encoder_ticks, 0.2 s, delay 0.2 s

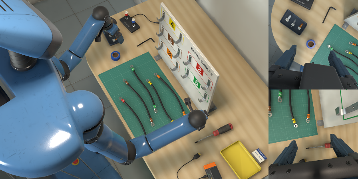R joints 18 13 96 20 -95 83, 560 -287 904, 32 26 -91, 95 -15 29, 94. L joints 12 14 105 2 -103 1, 552 307 946, 27 3 -96, 20 -98 3, 94. Torso joints 721. Base. Camera -117 -750 2544, 30 40 -86, 78 -62 -2
2248,2194,3139,2278,971,2992,94,2181,2206,3238,2066,879,2055,94,721,0,0,2048

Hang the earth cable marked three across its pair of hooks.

2248,2193,3141,2278,972,2992,94,2182,2205,3239,2066,880,2054,94,679,0,0,2048
